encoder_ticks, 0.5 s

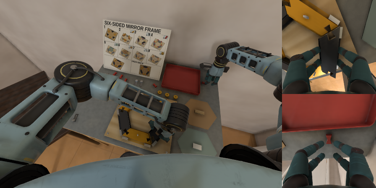R joints 82 56 -105 61 89 -74 32, 521 -485 38, -6 -13 -99, 90 -43 0, 22, tips 19 -19 131, 19 19 131, -19 19 131, -19 -19 131. L joints 81 -11 -105 103 -105 85 -25, 245 -107 57, 9 7 -99, -78 -62 -12, 38, tips 19 27 130, 19 -27 131, -19 -27 131, -19 27 131. Torso joints 752. Base. Head -5 58. Camera 123 -9 587, 53 -5 -85, -9 -100 0
2987,2684,857,2737,3065,1210,2407,22,19,-19,131,19,19,131,-19,19,131,-19,-19,131,2968,1925,849,3221,852,3014,1766,38,19,27,130,19,-27,131,-19,-27,131,-19,27,131,752,0,0,2048,1990,2708

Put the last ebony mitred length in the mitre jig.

2986,2684,857,2736,3066,1211,2406,22,19,-19,131,19,19,131,-19,19,131,-19,-19,131,2964,1925,845,3217,849,3008,1764,23,19,15,127,19,-9,126,-19,-10,126,-19,8,125,752,0,0,2048,1991,2708
